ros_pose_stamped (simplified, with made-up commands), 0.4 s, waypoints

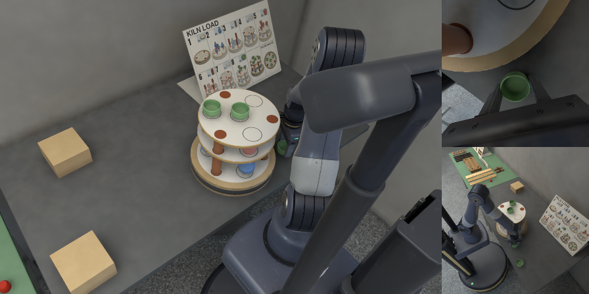R 329 -240 28, 0 0 -100, 90 -44 0, 53. Base. Camera -151 501 974, 48 -44 -75, -61 -79 7
pose: {position: {x: 0.3288, y: -0.2401, z: 0.0276}, orientation: {x: -0.848, y: -0.529, z: 0.001, w: 0.001}}
gripper: {position: 0.0527}
base: {forward: 0.0000, left: 0.0000, turn_left: 0.000}

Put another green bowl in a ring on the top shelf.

pose: {position: {x: 0.3667, y: -0.2638, z: 0.1802}, orientation: {x: -0.849, y: -0.529, z: 0.001, w: 0.000}}
gripper: {position: 0.0463}
base: {forward: -0.0001, left: 0.0001, turn_left: 0.000}
